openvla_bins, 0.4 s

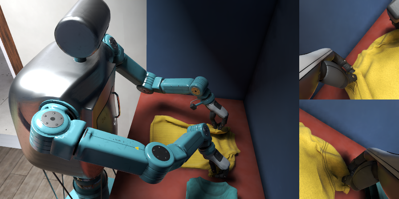R 278 309 1006, -1 78 63, 82 36 -43, 0, tips 16 41 123, 21 54 125, 7 52 124. L 314 126 1133, 4 79 62, -93 -20 32, 0, tips 20 -45 123, 22 -58 127, 4 -46 122. Base. Camera 886, 1 -78 -63

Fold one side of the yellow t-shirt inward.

128 128 128 128 128 128 0 128 128 128 128 128 128 128 128 128 127 154 125 127 151 147 0 128 128 128 128 128 128 128 128 128 128 128 128
